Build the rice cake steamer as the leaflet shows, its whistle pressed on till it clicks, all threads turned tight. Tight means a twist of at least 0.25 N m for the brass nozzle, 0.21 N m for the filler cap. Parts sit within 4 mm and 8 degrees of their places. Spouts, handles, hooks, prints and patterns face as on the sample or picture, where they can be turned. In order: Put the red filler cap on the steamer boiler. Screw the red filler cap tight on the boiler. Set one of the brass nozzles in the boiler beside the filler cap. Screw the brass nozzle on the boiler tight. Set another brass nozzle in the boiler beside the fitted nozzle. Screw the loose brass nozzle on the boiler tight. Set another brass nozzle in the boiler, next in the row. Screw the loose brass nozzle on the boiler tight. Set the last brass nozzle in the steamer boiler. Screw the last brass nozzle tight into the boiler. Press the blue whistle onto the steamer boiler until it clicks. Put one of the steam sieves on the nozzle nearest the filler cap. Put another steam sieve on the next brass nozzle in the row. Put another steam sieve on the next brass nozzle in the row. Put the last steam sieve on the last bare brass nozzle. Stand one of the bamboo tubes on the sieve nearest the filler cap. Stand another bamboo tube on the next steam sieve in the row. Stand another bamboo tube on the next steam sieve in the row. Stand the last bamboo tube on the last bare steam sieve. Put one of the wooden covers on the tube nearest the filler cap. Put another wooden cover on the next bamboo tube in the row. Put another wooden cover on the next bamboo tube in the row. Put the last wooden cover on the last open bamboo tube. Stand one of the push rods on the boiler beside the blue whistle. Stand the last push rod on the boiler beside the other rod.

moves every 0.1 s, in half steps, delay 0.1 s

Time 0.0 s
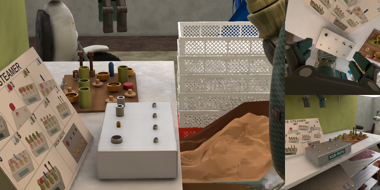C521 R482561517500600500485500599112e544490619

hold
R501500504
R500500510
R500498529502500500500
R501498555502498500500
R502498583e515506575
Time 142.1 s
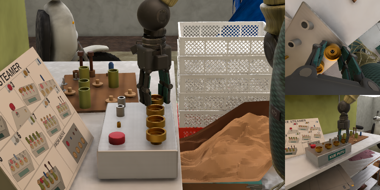C521 R507621556499600500593501537045e578474596

hold
hold
R500500498500496500500
R500500498500474500500
R500500500500448500500
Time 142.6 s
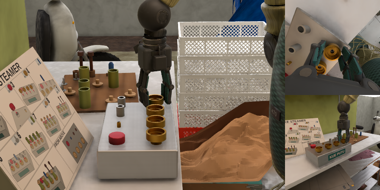C521 R507621556500600500592500538051e578474596

R500500502500420498500
R500500500500400498500
R500500500500390500500e445524603
R500500500500390500500
R500500500500390498500
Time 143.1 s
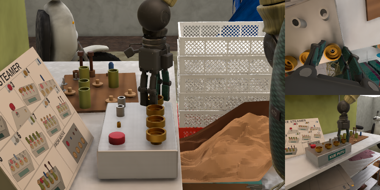C521 R507621556500600500537500593051e566479619

R500500498500388498500e440544600
R500500498498390500500
R500500500498390500500e442554589
R500500500500392500500
R500500498500390498500e444562575
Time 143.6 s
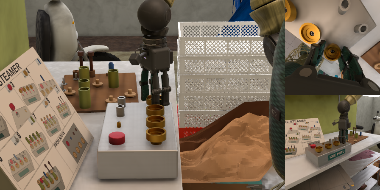C521 R507621556500600500439500579051e550492644

R502500498500392498500e446566568
R500500500500392500500
R500500500500390500500e453562552
R502500498500388500500
R500502500500390498500e460560543
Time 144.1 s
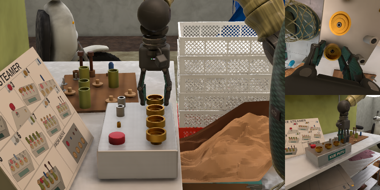C521 R507620556500600500401500488051e537509659

R500500500500396498500
R500500498500422500500e475542525
R502500498500452500486
R502500498500478500500
R500500500
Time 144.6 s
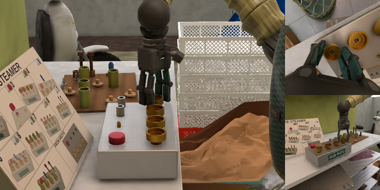C521 R507621557500600500433500426046e532519665

hold
hold
hold
R500500498500528500500
R502502498500556500500
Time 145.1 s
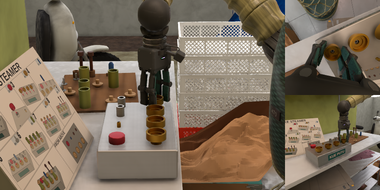C521 R507621556500600500428500430046e532517665

R502502498500584500500e524460475
R502502498500604500500
R502502498500614502500e538440458
R502502500500616502500
R502502500500616500500
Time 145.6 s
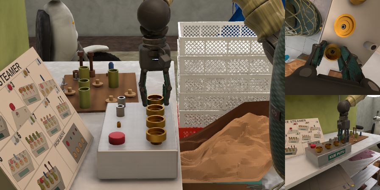C521 R507621556500600500401500515046e541504655

R502504500502614500500e550436433
R504506499502616500500e551438427
R504508499502616500500
R504508499502614500500e553440410
R506510499502614500500e552446404
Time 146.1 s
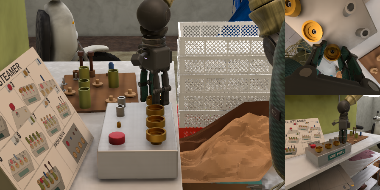C521 R506621556500600499475501597046e555488637

R506512499502616500500e555452395
R506514499502614500500e552460394
R506514499502600500500e544470402
R506516499502582500500e533478412
R504516499502560500500e521486433
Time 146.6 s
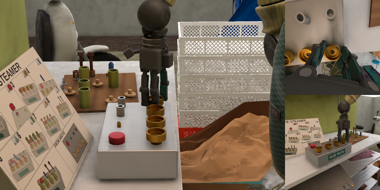C521 R506621556499600499554501584046e569477614

R504516497502544498500
R504512497500528498500
R504512497500518500500
hold
hold
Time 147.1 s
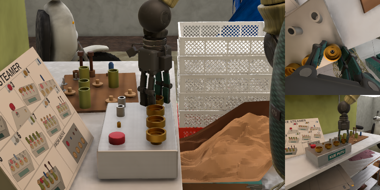C521 R507621556499600500571501570045e572476607

R502512500500510498500
R502514500500518498490
R502514500502516498500
R502514498502512498500
hold
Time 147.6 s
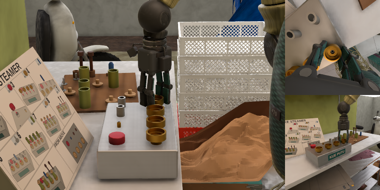C521 R507622556500600500577500564045e572476604

hold
R502512500500504500500
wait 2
R502514500500512500500
R502516500500520500500
R502514500500520500500
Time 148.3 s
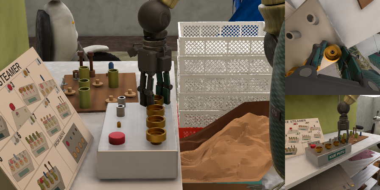C521 R507622556500600500580500560045e573475602

R502514500500514498500
hold
hold
R502506500500508500500
R502500500500508500510
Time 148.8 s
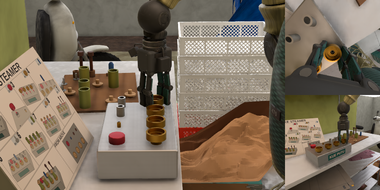C521 R507622556500600500583500556044e574475602

R502500500500508500508
hold
hold
hold
hold
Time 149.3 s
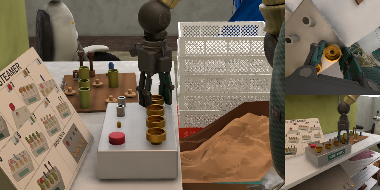C521 R507622556500600500584500554053e574475601

hold
R500490498
R500476498
R500458500e526494527
R501448504e520496557
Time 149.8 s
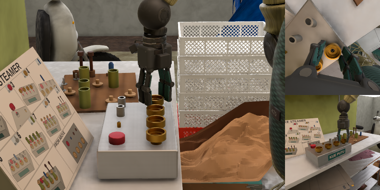C521 R507617556500600500585500553053e578474604

R495460517e506502570
R487480537e492506571
R478494565500498500500e487512580
R473500591e485518601
R469502610500496500500e483530620
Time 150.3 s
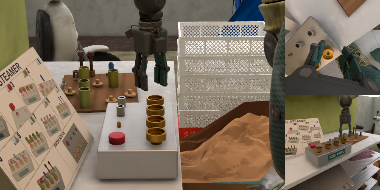C521 R502611573500600500584501554053e577477626

R465504619502496500481e484540636
R464506617502494500500e485552642
R467508611502494500500e488562643
R467508602502494500500e491572638
R469510598502494500500e494582636
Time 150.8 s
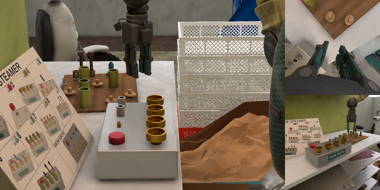C521 R494613600500600499581500558034e573492665

R470510596502492502500e496594635
R470510594502492502500e500604631
R470512594502494500500e500614624
R470514594502494500500e505622615
R470514596502492502500e509630608
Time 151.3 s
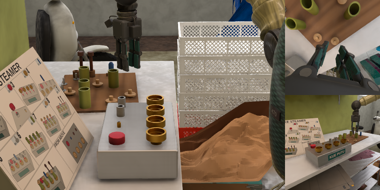C521 R486616626500600499577500563034e574522700

R471514598502492502500e511632594
R467514602502494500500e513634583
R466514607502494500500e512632569
R464516615502494500500e514628558
R462514618502494502500e513622546
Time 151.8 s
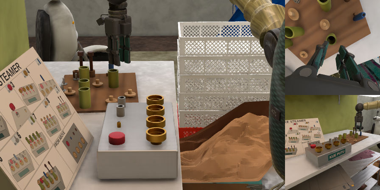C521 R477620655500600499573500568034e577558721

R464514615e509622537
R466512607502498500500e503608526
R474510583502498500500e501572514
R484506554e499544506
R493500526e501526504
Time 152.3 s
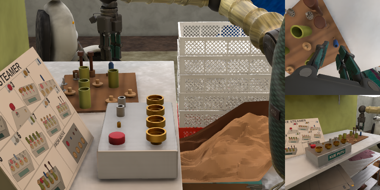C521 R469624680500600499572501570034e579582728

R497498505e500512502
R499496494e500510502
Re500514502
hold
hold
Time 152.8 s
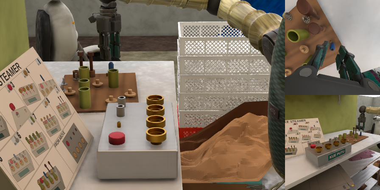C521 R469624681500600500572500570034e578584728

hold
hold
hold
hold
R499504506
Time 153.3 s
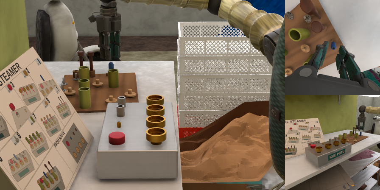C521 R469623680500600500572500570034e578585728

R498506509
R499504506
hold
R501498496
hold
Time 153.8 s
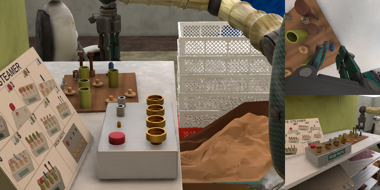C521 R469624682500600500572500570034e578585728

hold
R503498495
R503502495
R503516495e503524504
R504530497
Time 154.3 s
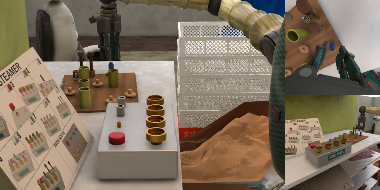C521 R469625681500600500572500570034e578587728

R502542500
R500544500
R500538500
R502528498
R501518496
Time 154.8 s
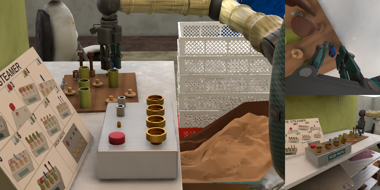C521 R470637681500600500572500570034e579591729

R501510496
hold
hold
R500498498500500500474
hold
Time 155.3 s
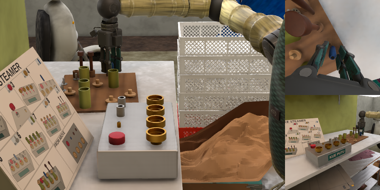C521 R470637681500600500572500570027e579591729

hold
hold
hold
hold
hold
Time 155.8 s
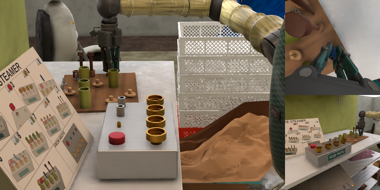C521 R469637681500600500572500570015e579591729

R502490498
R502474498
R502444491
R502416479
R504400450
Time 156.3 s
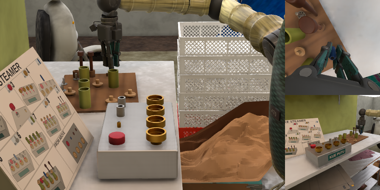C521 R470627680500600500572500570015e578587728

R508398417
R510414388
R511436369e457424470
R512466365e457434468
R511488363e458436465
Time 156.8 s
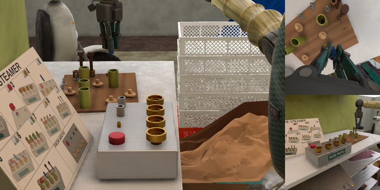C521 R472607651500600501572499570015e568565720

R511500369e458438462
R511504371e453440456
R510504378e447440449
R510506378e446438442
R511502369e442436432
